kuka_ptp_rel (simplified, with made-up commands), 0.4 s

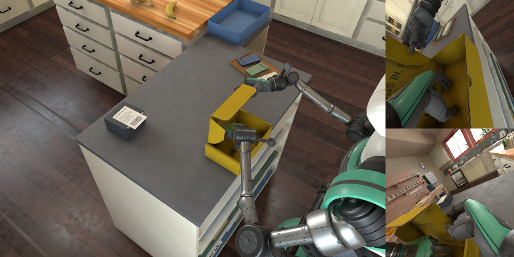R joints 16 20 0 103 80 -55 23, 541 -120 1003, 5 96 -28, 100 -3 9, 1, tips 16 43 122, 23 59 125, 6 58 124, -10 43 56, -22 42 51. L joints 43 26 -51 105 42 -67 -10, 487 -11 878, 19 6 -98, -47 88 -3, 50, tips 13 -17 123, 24 -81 125, 6 -82 125, -10 -40 65, -21 -40 59. Torso joints 277. Base. Camera 157 704 1871, 39 -52 -76, -80 -59 0

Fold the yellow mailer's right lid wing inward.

R: PTP_REL {A1 -1.00, A2 0.20, A3 0.40, A4 1.04, A5 0.15, A6 -0.02, A7 0.12}
R: GRIP(6.3)
R: SET_thumb({thumb_x 0.3, thumb_y -8.4, thumb_z 2.4})
R: SET_index({index_x 0.4, index_y 6.5, index_z 0.9})
R: SET_middle({middle_x 0.1, middle_y 5.2, middle_z 0.7})
L: PTP_REL {A1 0.08, A2 -0.05, A3 0.08, A4 -0.19, A5 0.36, A6 -0.08, A7 -0.07}
L: GRIP(70.0)
L: SET_thumb({thumb_x 0.9, thumb_y 4.4, thumb_z 0.4})
